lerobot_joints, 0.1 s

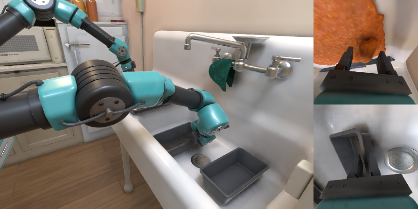R joints -2 77 39 13 54 -8, 861 -121 763, 17 51 -84, 7 -86 -51, 20. L joints 8 43 84 -26 33 -18, 756 396 913, 33 -4 -94, 42 90 11, 62. Camera 445 -546 1203, 41 80 -44, 89 -45 1
{"right_j1.pos": -2.2, "right_j2.pos": 77.2, "right_j3.pos": 39.3, "right_j4.pos": 13.3, "right_j5.pos": 54.1, "right_j6.pos": -8.1, "right_grip.pos": 21, "left_j1.pos": 7.6, "left_j2.pos": 43.3, "left_j3.pos": 84.4, "left_j4.pos": -26.3, "left_j5.pos": 32.9, "left_j6.pos": -17.5, "left_grip.pos": 66}

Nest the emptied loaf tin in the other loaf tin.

{"right_j1.pos": -4.0, "right_j2.pos": 72.0, "right_j3.pos": 52.7, "right_j4.pos": 4.6, "right_j5.pos": 44.0, "right_j6.pos": -3.4, "right_grip.pos": 21, "left_j1.pos": 7.0, "left_j2.pos": 42.3, "left_j3.pos": 83.5, "left_j4.pos": -25.4, "left_j5.pos": 34.8, "left_j6.pos": -18.3, "left_grip.pos": 66}
